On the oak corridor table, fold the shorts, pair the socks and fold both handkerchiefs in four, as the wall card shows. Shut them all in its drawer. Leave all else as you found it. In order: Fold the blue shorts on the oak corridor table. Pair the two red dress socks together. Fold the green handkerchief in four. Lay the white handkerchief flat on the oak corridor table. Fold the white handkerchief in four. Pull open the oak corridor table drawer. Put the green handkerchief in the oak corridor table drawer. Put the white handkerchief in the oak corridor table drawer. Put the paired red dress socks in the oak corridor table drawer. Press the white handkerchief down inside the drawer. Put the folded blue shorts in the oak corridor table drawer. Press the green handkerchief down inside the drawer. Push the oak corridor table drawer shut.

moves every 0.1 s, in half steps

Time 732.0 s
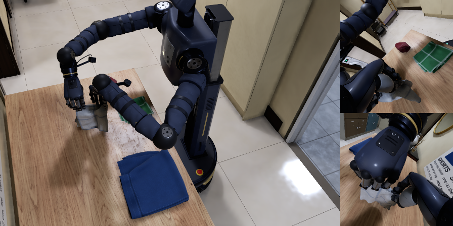C548 R423766492507600496528494404000t515536625i522550626m505552627r488547621l472549609e431735591 L446766499496600493529494404000t518461625i521448626m505452626r488453622l472451609e512738434

R530494445494498498500e515490456 L529494447494498498500
R530492445494498498500e514482458 L530494445493498497500
R528492444492498499500e513472462 L527492446493498497500
R524492449492498499500e513470466 L525492452494498498500
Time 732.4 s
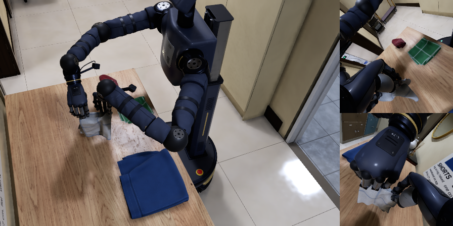C548 R429764480508599492530489405000t515536625i522550626m505552627r488547621l472549609e433731582 L452764487498599488530489405000t519460625i521448626m505452626r488453622l472451609e521736431

R520494459e514474469 L523496457496498499500
R517496468496500499500e512484475 L517498468496498499500
R513496477e509492482 L511496478
R504498489498500499500e505494493 L504498489
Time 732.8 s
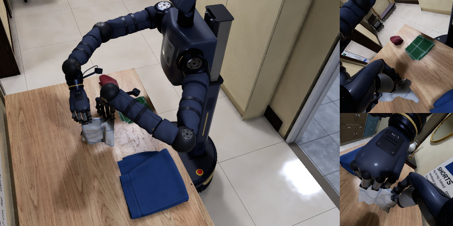C548 R433763472509599489530487406000t515536625i522550626m505552627r488547621l472549609e436727576 L455763480499599486531487406000t519460625i521447626m505453625r488453622l472451609e528734429

L501500498498500499500
hold
hold
hold
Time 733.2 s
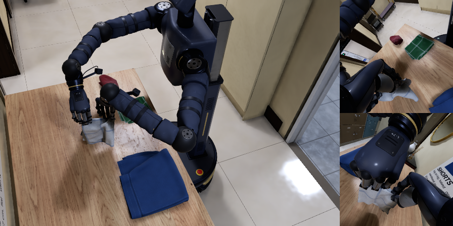C548 R433763472509599488530486406000t515536625i522550626m505552627r488547621l472549609e436727576 L455763479499599485531486406000t519460625i521447626m505453625r488453622l472451609e528734429

hold
hold
hold
B499500498
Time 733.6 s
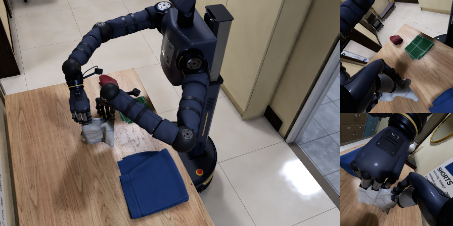C548 R433763472509599488530486406000t515536625i522550626m505552627r488547621l472549609e436727576 L455763479499599485531486406000t519460625i521447626m505453625r488453622l472451609e528734429

B492500487
L502498501 B481501469
R502496505 L504496506 B470501452
R505494510 B464502441
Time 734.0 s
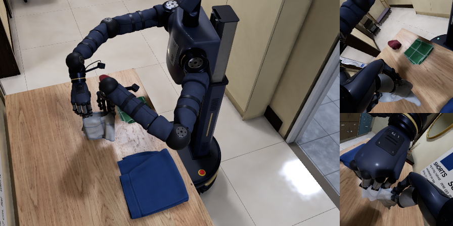C548 R432763486508599488520486403000t515536625i522550626m505552627r488547621l472549609e444727586 L455763491498599485521486403000t519461625i521447626m505452626r488453622l472451609e523734433

B461502437
R500500502 L500500502 B463502439
B469502451
L499502496 B478501466
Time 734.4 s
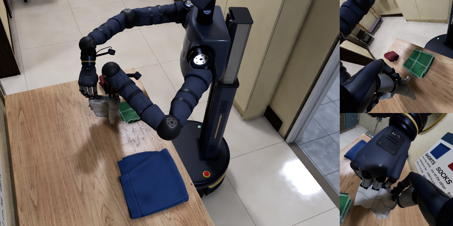C548 R435763510506599486504486401000t515536625i522550626m505552627r488547621l472549609e463727608 L458763511495599486505486401000t519460625i521447626m505453625r488453622l472451609e514734442

B489500486
R499502494 L498502496 B494500506
B490500524
R501500494 L503502494 B481499541
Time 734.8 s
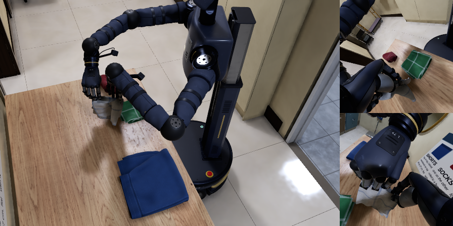C548 R440764505507599486506486401000t515536625i522550626m505552627r488547621l472549609e468727607 L463764507496599486508486401000t519460625i521447626m505453625r488453622l472451609e519734442

R510494497 B473499555
R514492498 B468498565
L508498500 B467498569
R498500500 B468498566
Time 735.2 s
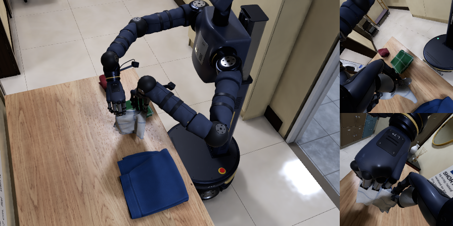C548 R471763484509599488526486404000t515536625i522550626m505552627r488547621l472549609e476727590 L493763490498599485527486405000t519460625i521447626m505453625r488453622l472451609e557734437

B471499558
R497500503 B476499547
L498498504 B484499533
R494500504 B492500515
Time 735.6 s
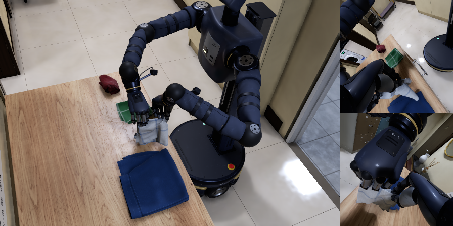C548 R492763473510599489537486408000t515537625i522550626m505552627r488547621l472549609e485727578 L513763482500599485538486409000t519460625i521447626m505453625r488453622l472451609e587734438

L490502502
hold
hold
R502498501
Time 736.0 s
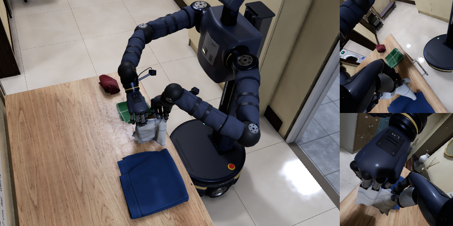C548 R490763474510599489537486408000t515537625i522550626m505552627r488547621l472549609e485727578 L512763483500599485538486409000t519460625i521447626m505453625r488453622l472451609e588734438

hold
hold
hold
hold
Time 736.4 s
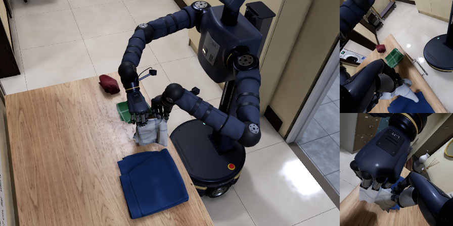C548 R490763474510599489537486408000t515537625i522550626m505552627r488547621l472549609e485727578 L512763483500599485538486409000t519460625i521447626m505453625r488453622l472451609e588734438

hold
hold
hold
hold
